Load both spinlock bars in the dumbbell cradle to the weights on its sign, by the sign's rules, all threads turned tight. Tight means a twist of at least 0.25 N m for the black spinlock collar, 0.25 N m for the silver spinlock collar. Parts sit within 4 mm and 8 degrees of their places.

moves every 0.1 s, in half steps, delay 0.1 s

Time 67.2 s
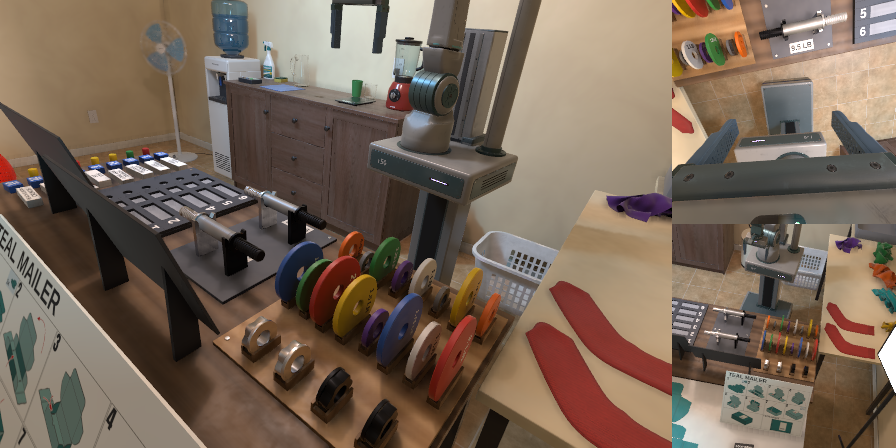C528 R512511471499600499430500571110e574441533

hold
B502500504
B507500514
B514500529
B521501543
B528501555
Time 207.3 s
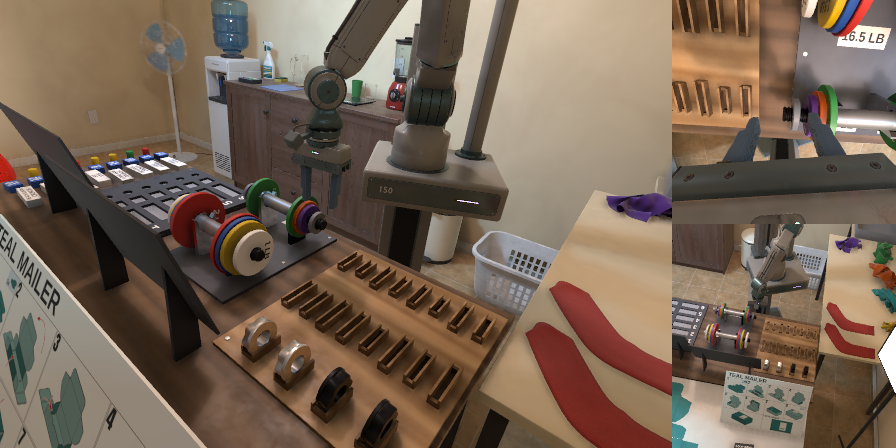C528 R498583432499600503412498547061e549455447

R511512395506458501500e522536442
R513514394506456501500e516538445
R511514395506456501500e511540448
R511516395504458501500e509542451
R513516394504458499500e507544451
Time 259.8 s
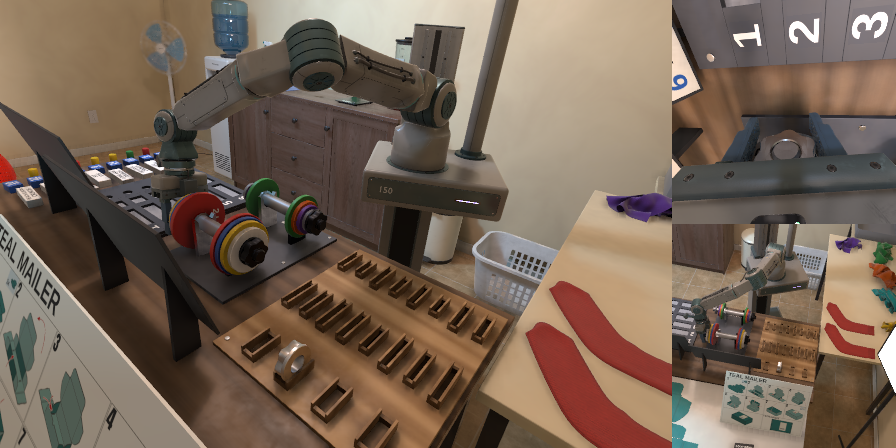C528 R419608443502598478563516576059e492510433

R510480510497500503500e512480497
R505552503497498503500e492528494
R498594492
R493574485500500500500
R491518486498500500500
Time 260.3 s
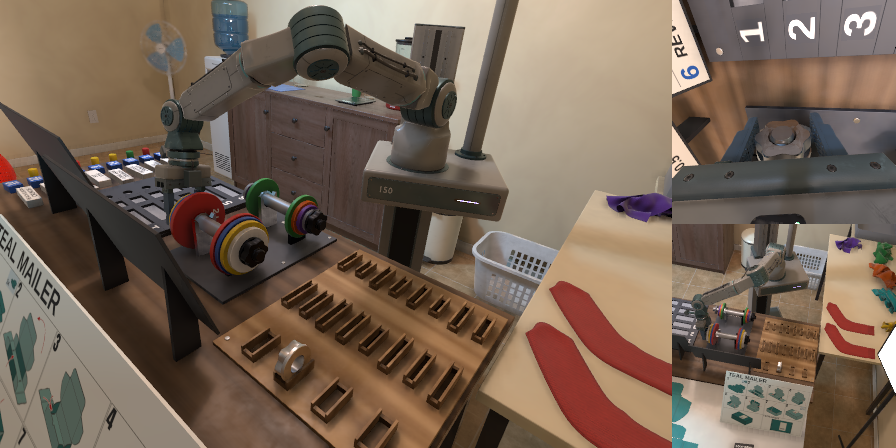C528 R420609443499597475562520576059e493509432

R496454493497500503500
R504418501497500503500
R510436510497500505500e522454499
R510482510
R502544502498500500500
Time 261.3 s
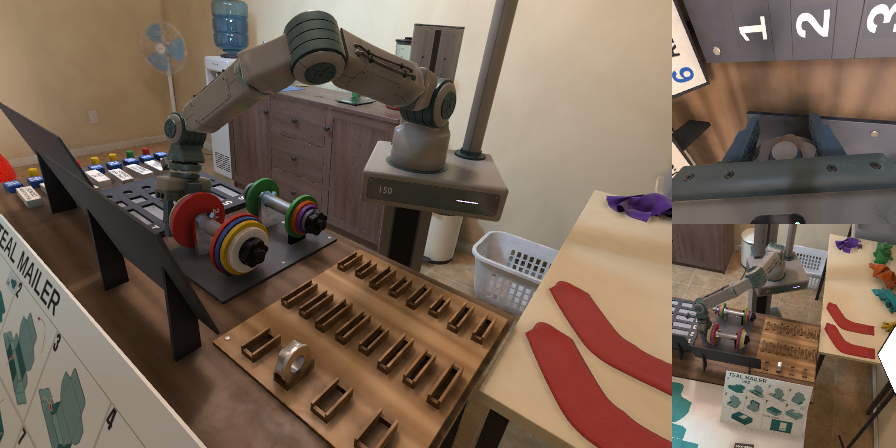C528 R419611441495596471561526575058e492509433

R512434509e521454501
R511484512e507482503
R502544502e489524498
R494580491e477554497
R489562486e481546498
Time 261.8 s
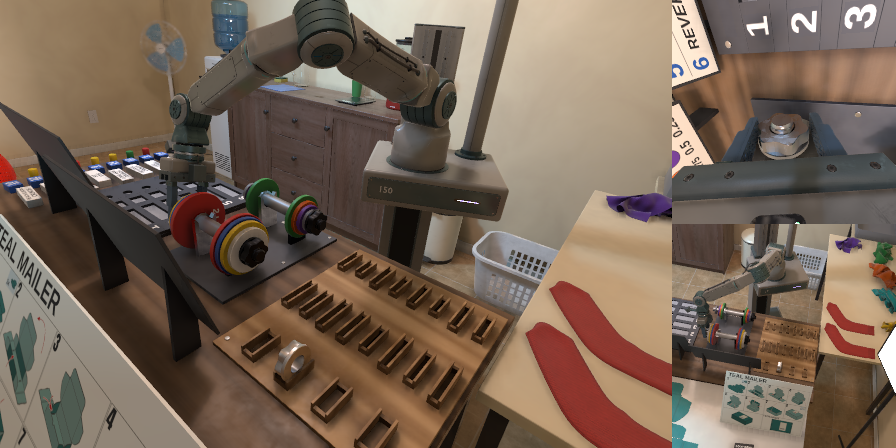C528 R422604443494595470561527574059e495503433

R489516488e493520497
R497454497e512474499
R508418506e523448501
R511434514
R512472516
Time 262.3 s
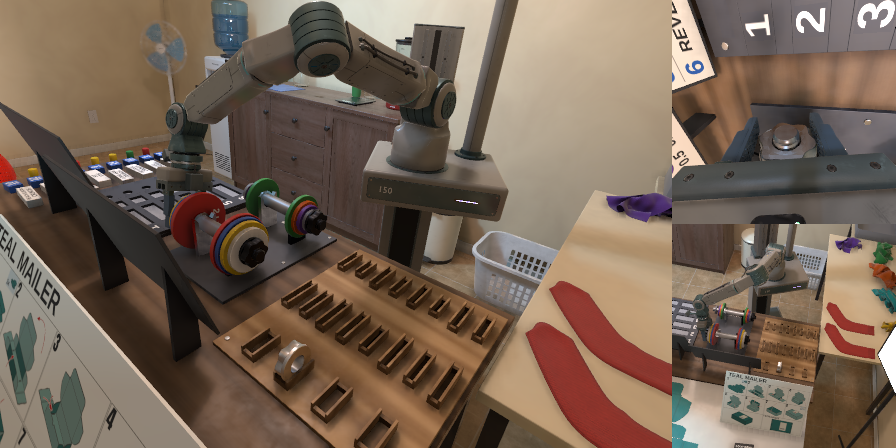C528 R421605442495595470561526575059e495504433

R506518509
R500548498500500500460
R500542500502500498460
R506530507503500497460
R505528505503500497490
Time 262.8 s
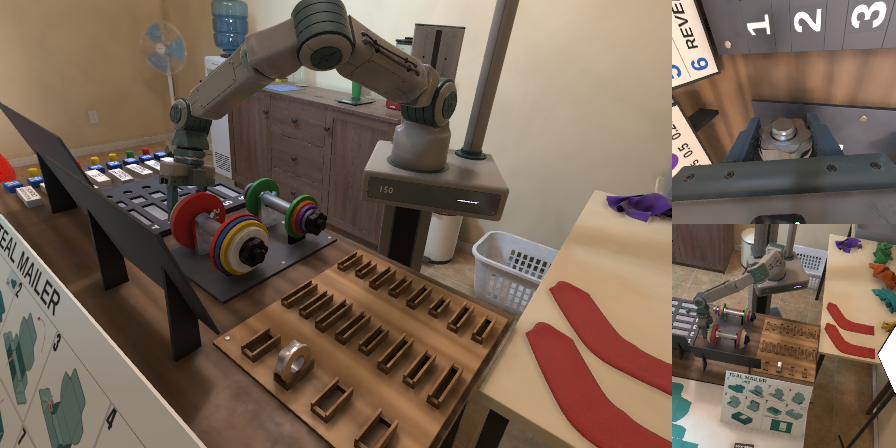C528 R421604443494595469561528574054e495503434

R507528505505500497490
R512528508512500489490
R517528511521500483500
R519526512528500477500
R522526515535500472500
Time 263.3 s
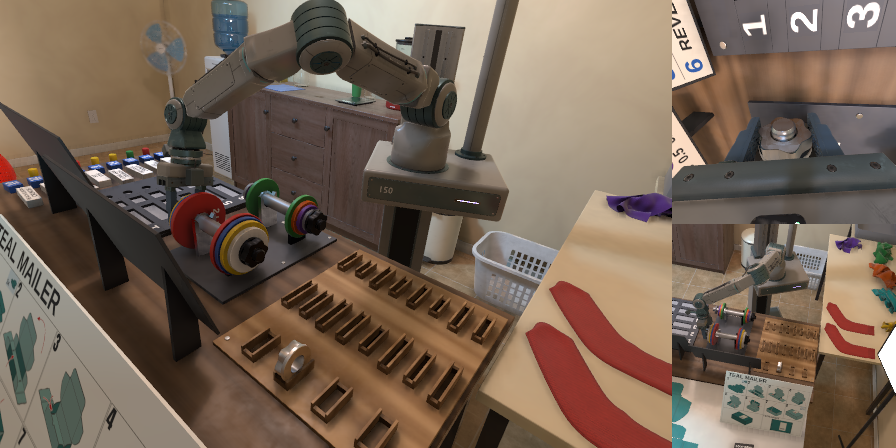C528 R421604443498597474562521576054e495505432

R525522519538500469500e493564479
R523516521534498470500e493562485
R520512516524498480500e494542491
hold
hold
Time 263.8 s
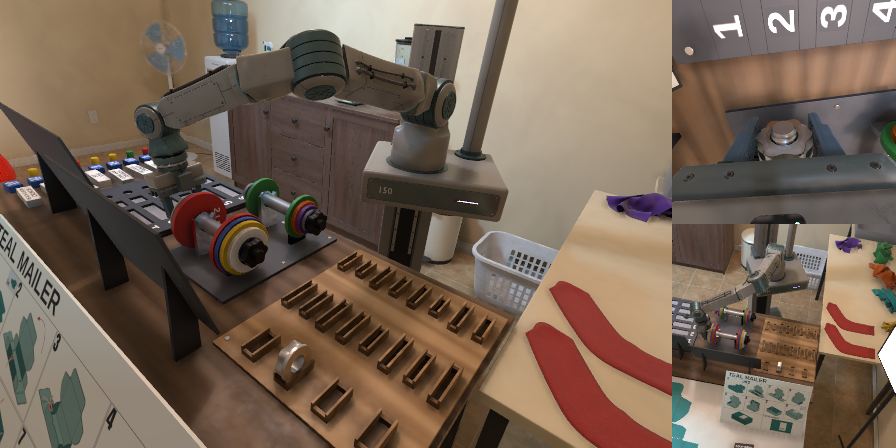C528 R423606444517598498564490576056e493516429

hold
R506510507
R501510504503498495513
R498510502
hold
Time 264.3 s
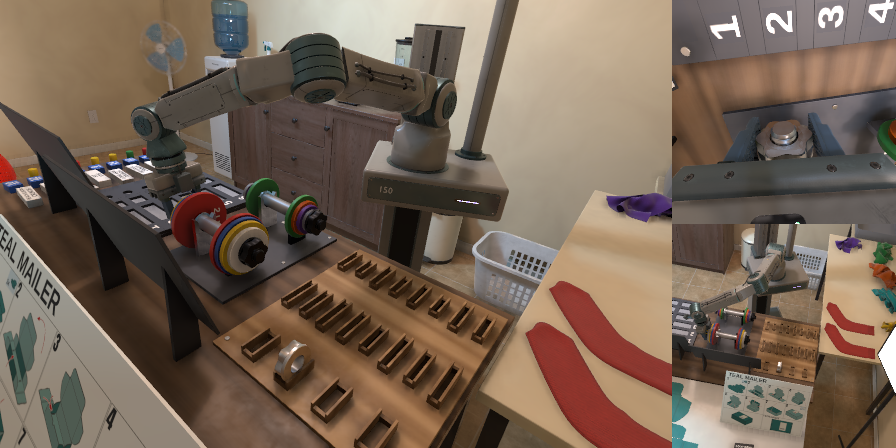C528 R423606444519598499563488577056e493517430

hold
hold
hold
hold
hold
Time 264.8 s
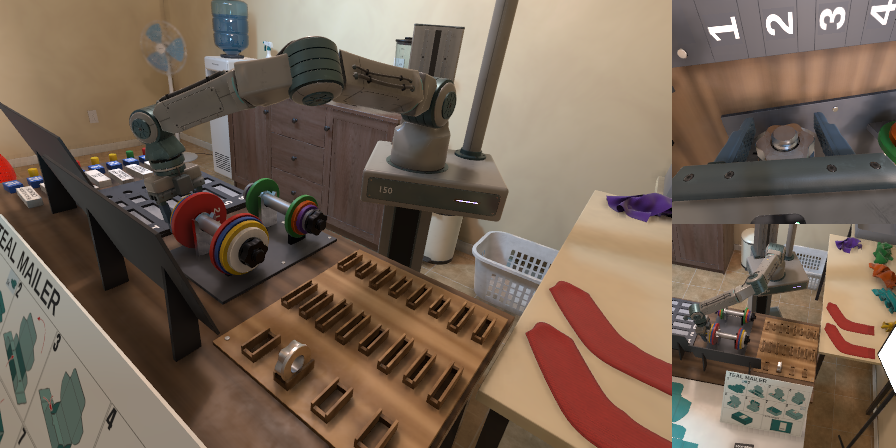C528 R423608445520598500563487577068e492518430

hold
hold
R494476501
R488446501
R482420500
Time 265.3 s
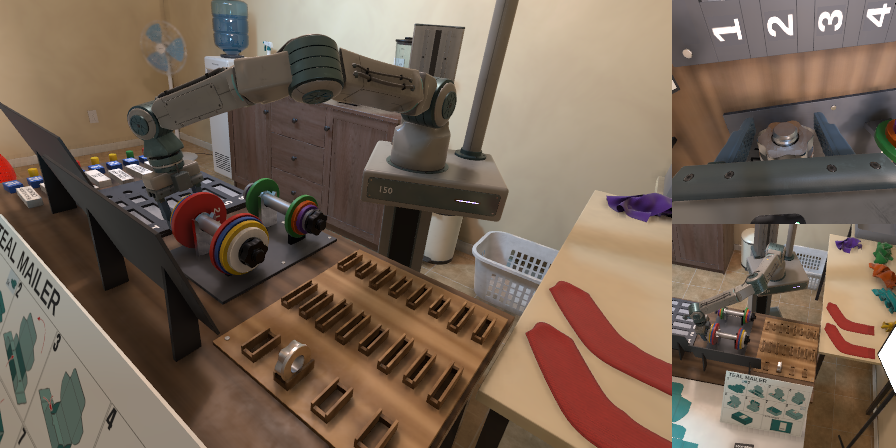C528 R422604445520598500563487577068e492517430

R483408496498500500504
R497410480e516458500
R517424459498500500500e529462485
R538446434496500501500e547462471
R552464422e557470460
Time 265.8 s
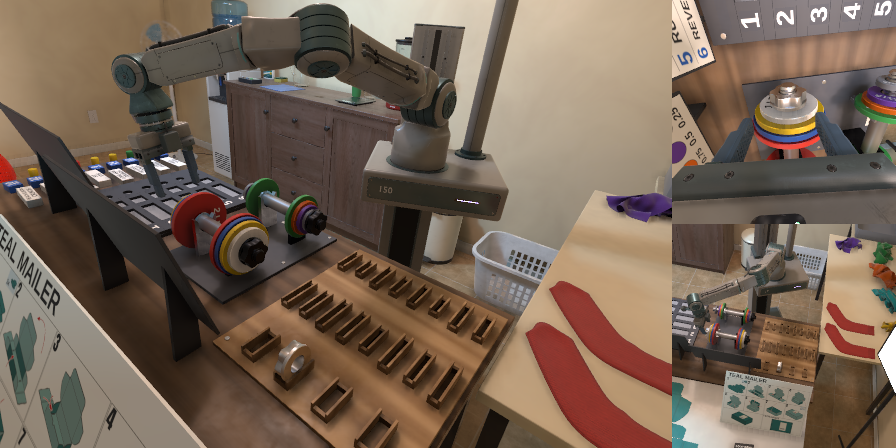C528 R422582438519598499563489577072e495506431

R561480416498500500500
R565492415496500501500
R565500415
R563504418498500500500
R565508417496500501500e560494466
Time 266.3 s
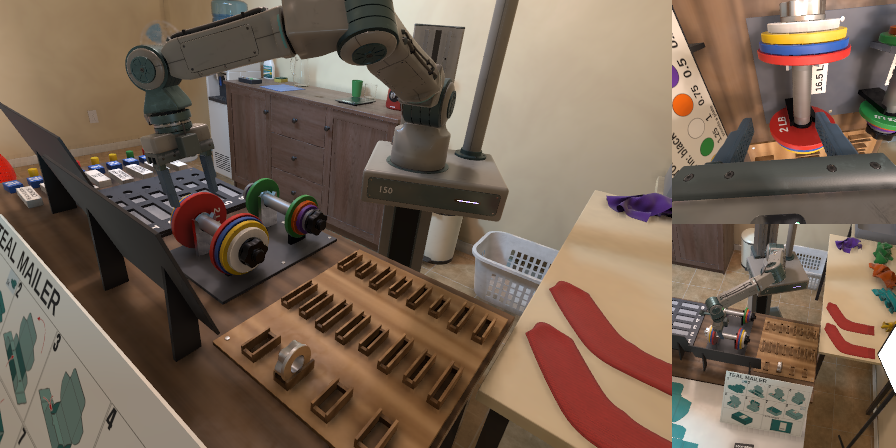C528 R440578416518598496563492577072e512499421

R565508417e560498468
R565506417498500500500e557496473
R565506417496500499500e556496477
R565506417
R565506417496500501500
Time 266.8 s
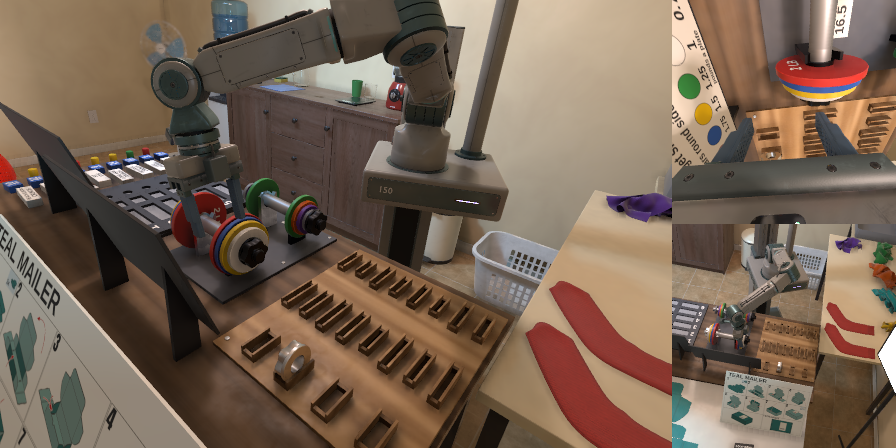C528 R458580393518598492563495577072e529497413

R565506417
R565508417496500501500e549506483
R563512418e547514481
R563518418496500501500e543516482
R562528422e540520485
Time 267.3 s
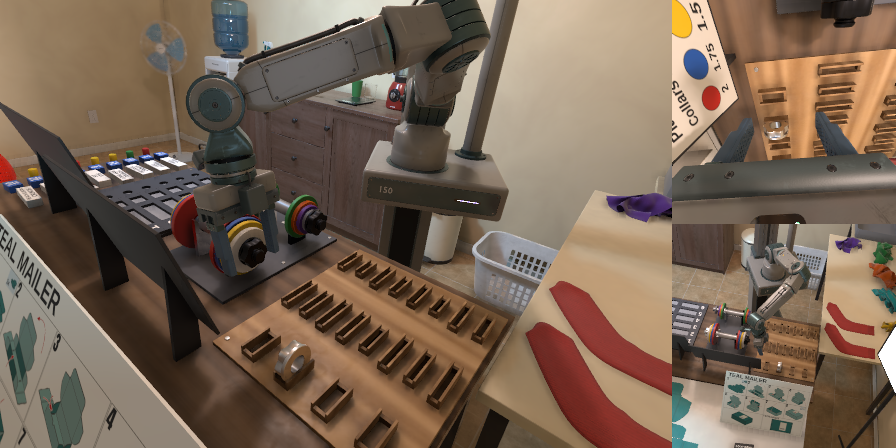C528 R476582371517598490563497577072e543498408

R559538425496500501500e533528484
R550554433e525538482
R541568447496500501500
R526568469
R509554488
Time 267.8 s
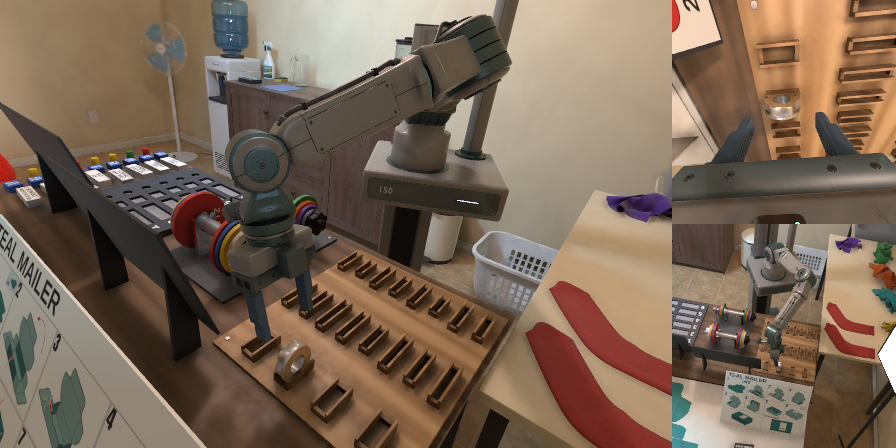C528 R490597353516598487563500578072e551507404

R502530498
R500510500
R500500500498500500500
hold
hold
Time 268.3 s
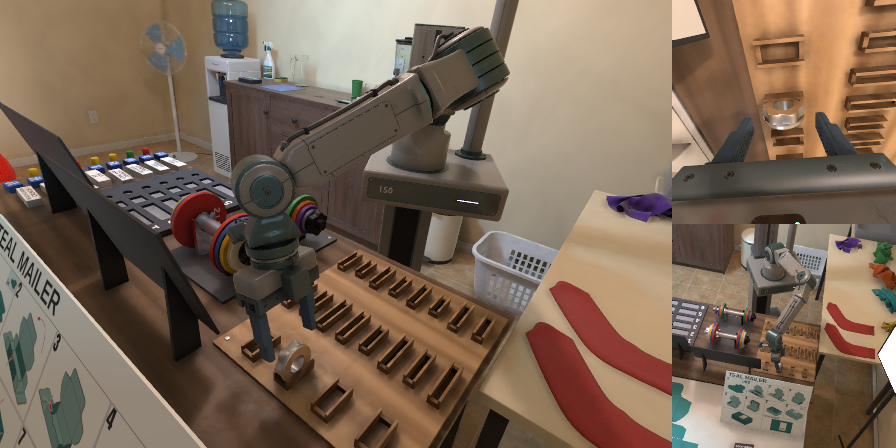C528 R491602352516598486563501577072e550511403

R503530495
R506558492e493540489
R506556492e496538491
R505532495e499524494
R502512498
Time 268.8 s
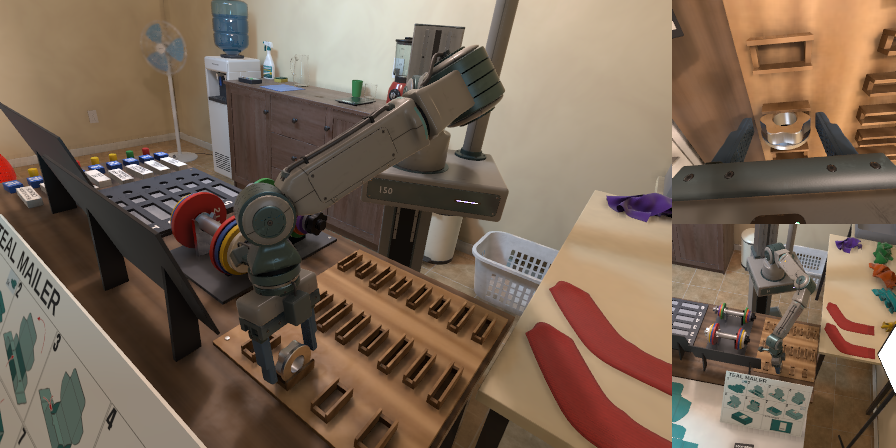C528 R492612351516598486563501577072e550516401

R500504500
R500500500
R500500500500500500460
R500500500500500500460
R500500500500500500460
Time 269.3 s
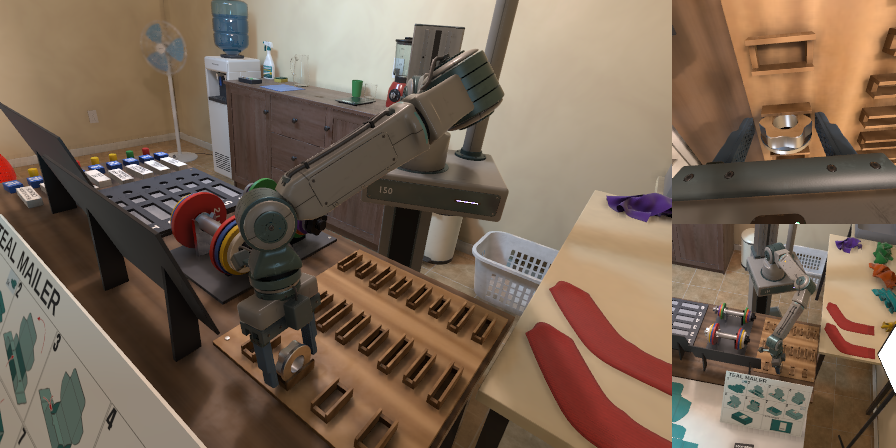C528 R492613351516598486563501578058e550518401

R498500498500500500490
R498494498500500500490
R496472501500500500490
R495444505
R493418516498500502500
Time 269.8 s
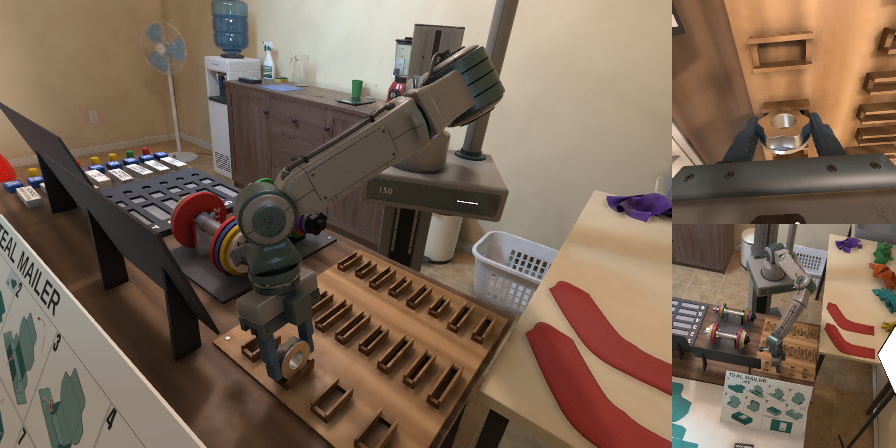C528 R492609351516598486563500578057e550516401

R488404527e516436517
R482406547498500502500e517436519
R476418565498500502500
R471436580498500502500
R468450592498502502500
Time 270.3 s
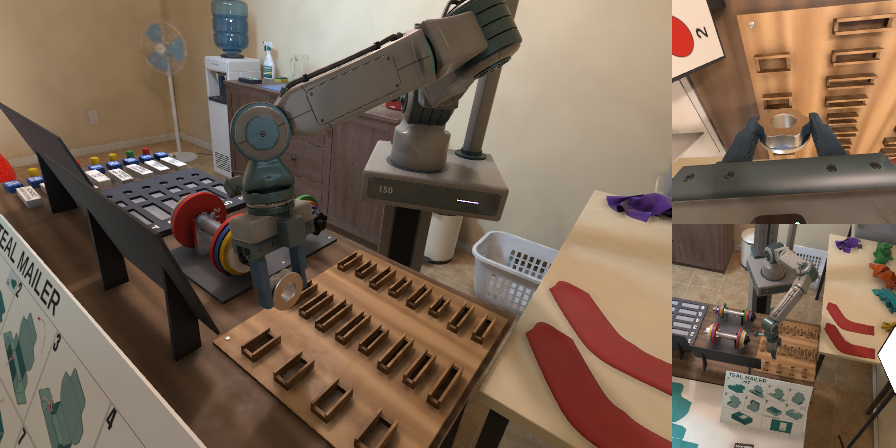C528 R487586363514598484563504578057e553500406

R467466596498500502500e495456524
R465476600499500504500e490466521
R465484600e485468522
R466486602498500502500e476470522
R466490602498500502500
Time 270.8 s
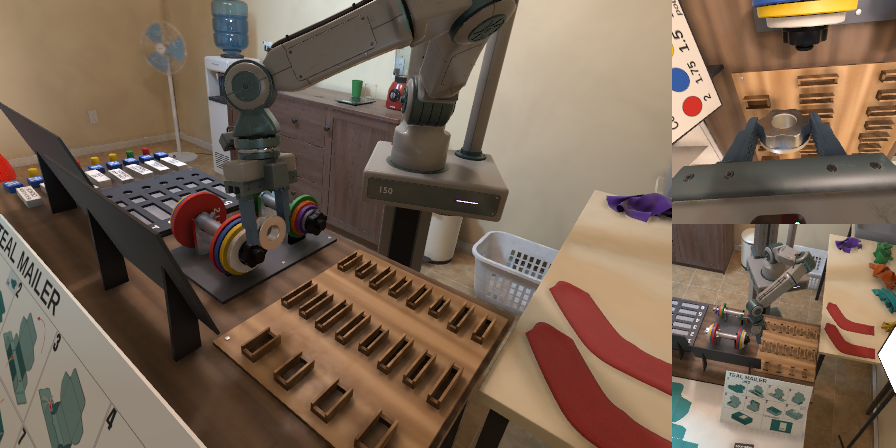C528 R477579390511598483563507577057e551487413

R466490602499500504500
R466490602
R464490603498500502500e460480523
R464488601498500502500e458484522
R465490600498500502500e456486524
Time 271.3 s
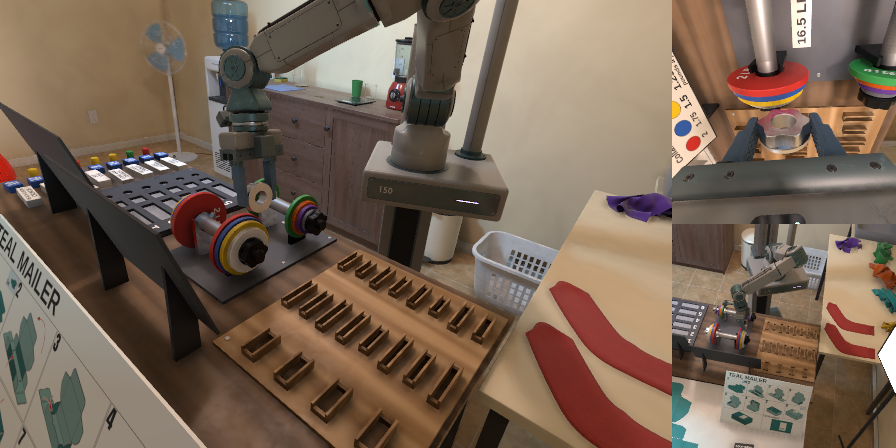C528 R467576418508598481563510577057e542480420

R466490602499500504500e453486529
R464488603499502504500e450486532
R466488602e446490533
R466490602498500502500e444494535
R464494603499500504500
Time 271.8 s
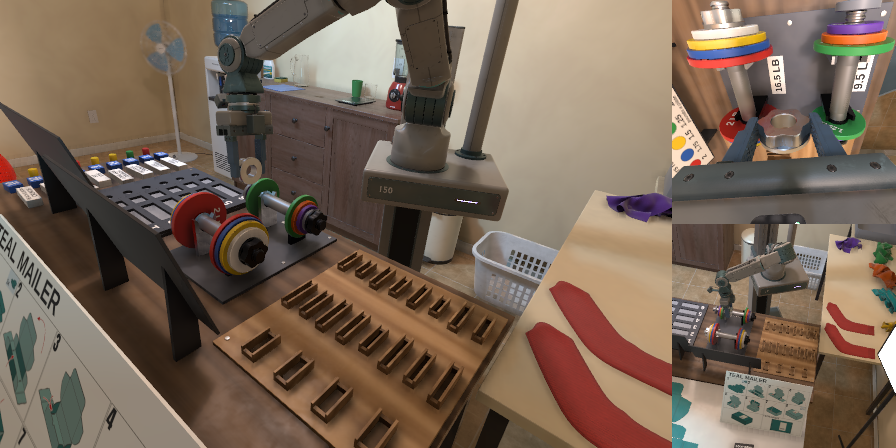C528 R457574446506598480563512577057e528476427

R464498603499500504500
R465508600498500502500
R467524598498500502500e429518539
R469546589499500504500e426532535
R474564576499500504500e428540533
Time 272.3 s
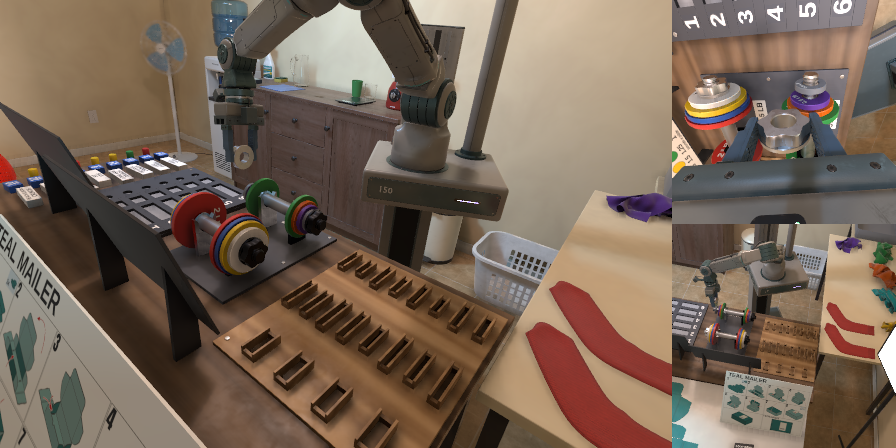C528 R448577473503598478563515577057e510478439

R482582555499500504500e432548528
R488590536e441554520
R494580518498500502500e458548512
R497560505
R500532502
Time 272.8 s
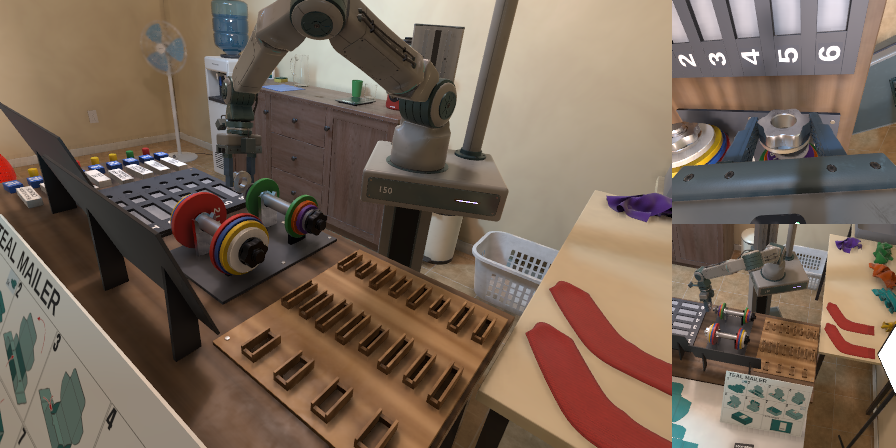C528 R444599484501597477562518576057e493490445

hold
hold
hold
hold
R507500494500502502500
R514502491502502502500
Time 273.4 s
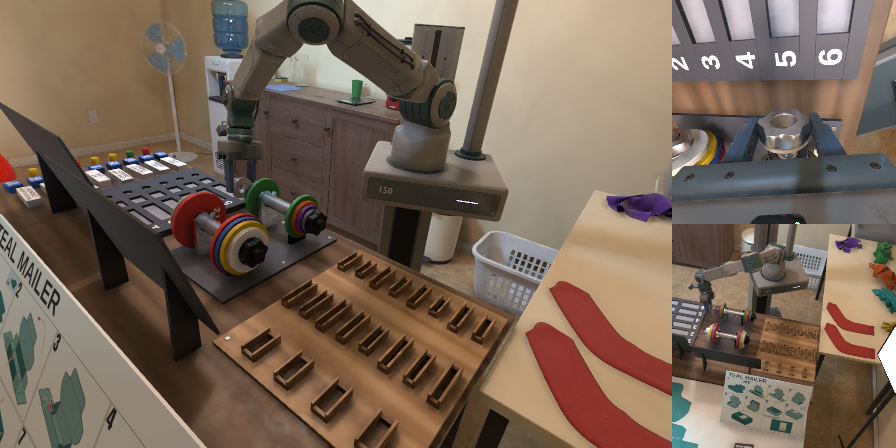C528 R444601484500597477562518576057e491493445

R514500491
R511498493
R507498494
R505498495503500497500
R507500496508500492500
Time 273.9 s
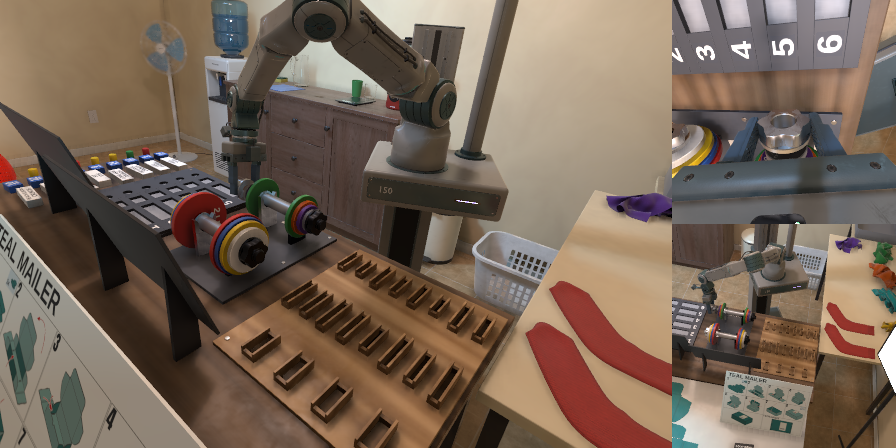C528 R447602482500598478563517576057e494491443

R506500499514500489500
R504500501519500485500
R506500501522500481500
R506500501524500478500
R504500501524500480500
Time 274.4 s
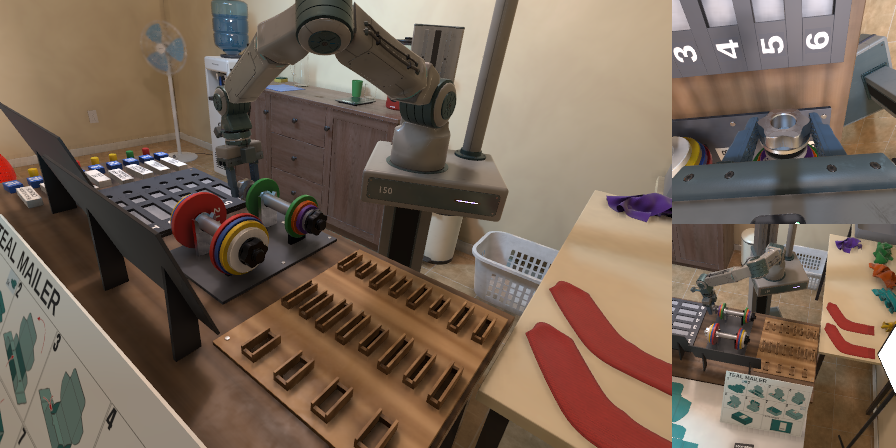C528 R448602482513599494564496577057e496496437

R499500504515500486500e497536480
R495500507507500494500
R494500508
hold
hold
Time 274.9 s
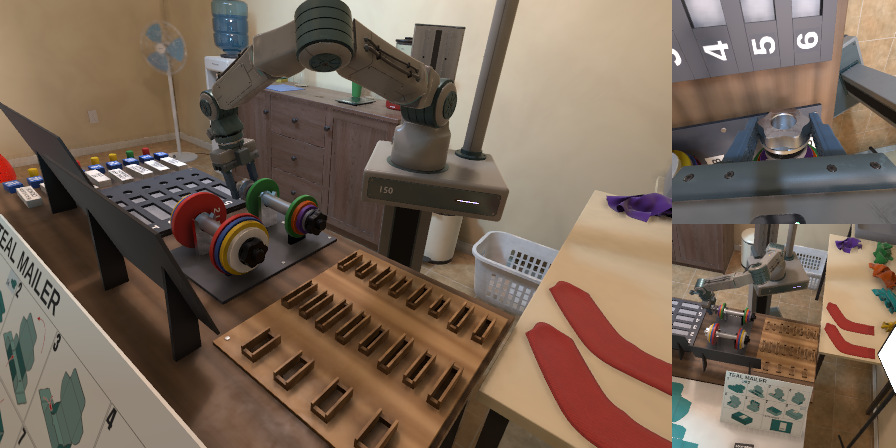C528 R448602483522598504563483576057e496503432

R491500506500500502510
R489498507
R494498510500500500490
R504504507498500502500
R512542509497500503500
R515574513497500503500
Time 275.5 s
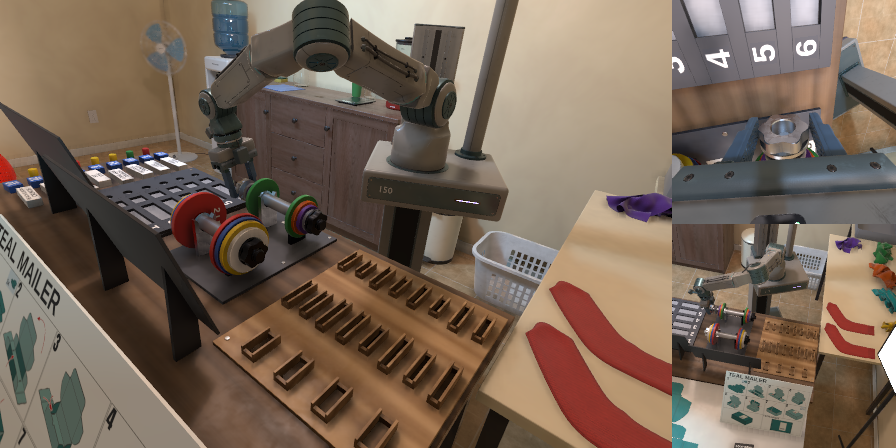C528 R446602484520598504563484576058e495503433

R504560501
R493516487498500502500
R487452478497500503500e517478492
R487410478497500503500
R499426494497500503500
